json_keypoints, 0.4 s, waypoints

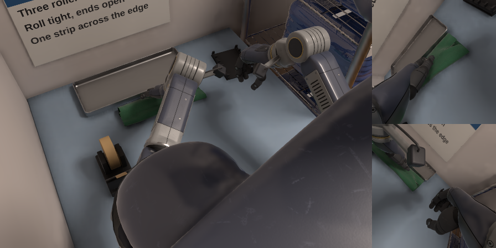R 512 -176 940, 8 2 -100, 98 20 9, 24, tips 15 27 124, 24 66 125, 6 66 125, -10 40 66, -22 39 59. L 553 36 868, -17 14 -97, -98 -2 17, 28, tips 55 -104 75, 27 -143 97, 4 -150 106, -17 -145 97, -40 -123 85. Base. Camera -54 265 1643, 57 -25 -78, -44 -90 -3
{"right": {"points": [502.0, -178.3, 1059.9, 490.7, -180.5, 938.5, 533.4, -171.7, 942.3], "thumb": [14.9, 27.3, 124.4], "index": [24.0, 66.0, 125.0], "middle": [6.0, 66.0, 125.3], "ring": [-9.7, 40.3, 65.5], "little": [-21.5, 39.5, 59.4]}, "left": {"points": [574.3, 19.0, 984.5, 529.7, 35.7, 871.8, 577.0, 36.5, 863.4], "thumb": [55.4, -103.8, 74.7], "index": [26.6, -143.5, 96.8], "middle": [4.5, -150.0, 106.3], "ring": [-17.5, -144.8, 97.2], "little": [-39.8, -122.7, 85.4]}, "base": [0.0, 0.0, 0.000]}

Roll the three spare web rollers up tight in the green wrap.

{"right": {"points": [503.2, -178.7, 1059.3, 491.7, -180.8, 937.9, 534.5, -172.0, 941.6], "thumb": [14.9, 27.2, 123.8], "index": [24.0, 66.2, 125.1], "middle": [6.0, 66.0, 125.0], "ring": [-9.8, 40.3, 65.3], "little": [-20.9, 39.0, 59.3]}, "left": {"points": [534.3, 19.5, 979.6, 490.4, 36.0, 866.6, 537.7, 36.8, 858.5], "thumb": [55.5, -103.7, 74.8], "index": [26.7, -144.0, 96.4], "middle": [4.4, -152.1, 102.7], "ring": [-17.3, -144.8, 97.4], "little": [-39.8, -122.6, 85.5]}, "base": [-0.1, -0.1, 0.000]}
